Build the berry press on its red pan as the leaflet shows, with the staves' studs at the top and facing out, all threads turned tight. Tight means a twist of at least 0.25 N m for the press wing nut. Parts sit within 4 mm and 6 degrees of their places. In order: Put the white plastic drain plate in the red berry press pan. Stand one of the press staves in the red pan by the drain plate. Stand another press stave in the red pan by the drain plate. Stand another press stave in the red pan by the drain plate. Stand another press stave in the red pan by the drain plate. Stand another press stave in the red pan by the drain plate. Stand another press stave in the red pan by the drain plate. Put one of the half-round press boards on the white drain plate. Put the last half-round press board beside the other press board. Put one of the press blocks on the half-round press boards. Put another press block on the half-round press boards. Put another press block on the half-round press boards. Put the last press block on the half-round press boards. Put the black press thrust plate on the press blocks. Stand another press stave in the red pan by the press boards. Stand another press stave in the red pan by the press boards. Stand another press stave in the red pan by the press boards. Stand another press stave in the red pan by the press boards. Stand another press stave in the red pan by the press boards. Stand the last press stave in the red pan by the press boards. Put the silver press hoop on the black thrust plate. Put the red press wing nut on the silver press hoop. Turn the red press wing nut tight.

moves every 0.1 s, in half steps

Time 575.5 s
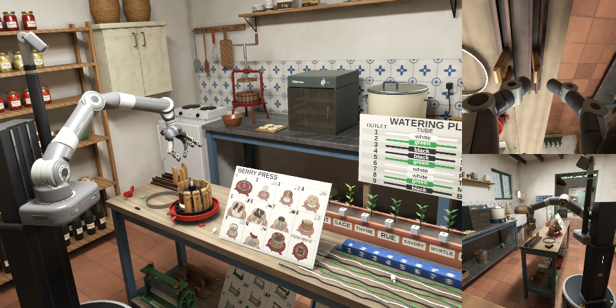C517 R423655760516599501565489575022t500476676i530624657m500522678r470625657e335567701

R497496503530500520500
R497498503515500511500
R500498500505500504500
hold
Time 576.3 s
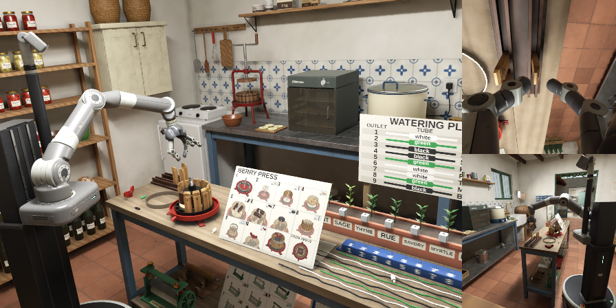C517 R423655760516599502565488575022t500476676i530624657m500522678r470625657e336565699

R506502496455502467500
R503502499461502470500
R503500499471502476500
R501498498
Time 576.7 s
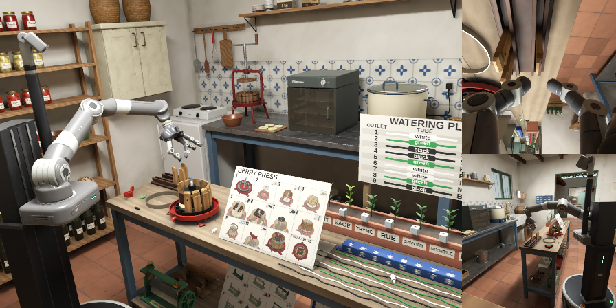C517 R424655759535590475565496576022t500476676i530624657m500522678r470625657e329577709

R500500500495500496500
R501500498
hold
R498504499
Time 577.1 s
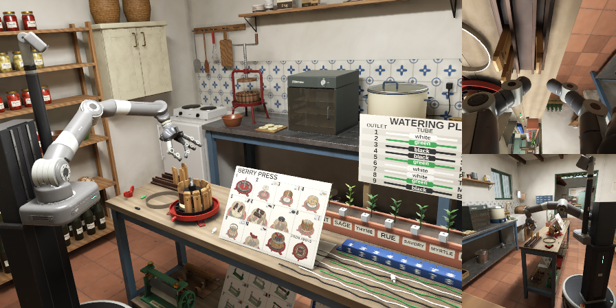C517 R424655759537589474565496576022t500476676i530624657m500522678r470625657e328579709

R500526500497500501500
R500548500
R500554500
R498542499500502500500
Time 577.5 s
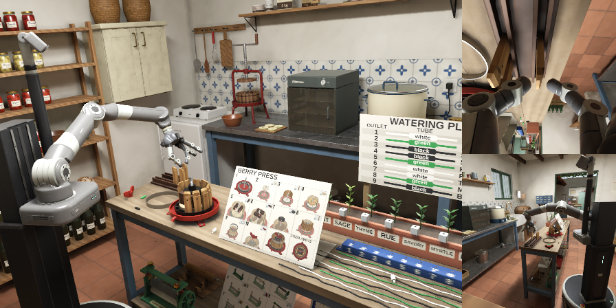C517 R424665759536589472565498576022t500476676i530624657m500522678r470625657e329582711

R501522498
hold
R500500500
hold
